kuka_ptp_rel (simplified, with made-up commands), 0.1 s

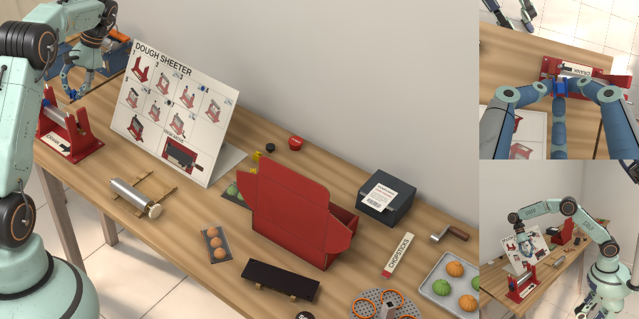R joints 21 35 70 19 91 -52, 491 -109 1068, -24 39 -89, 88 46 -3, 18, tips 0 -16 147, 16 8 147, -15 8 146. Torso joints 282. Base. Camera -907 -422 2076, 72 -8 -69, -11 -99 0

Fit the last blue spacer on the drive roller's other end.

PTP_REL {A1 -0.52, A2 0.55, A3 -0.69, A4 1.29, A5 -0.02, A6 2.49}
GRIP(3.2)
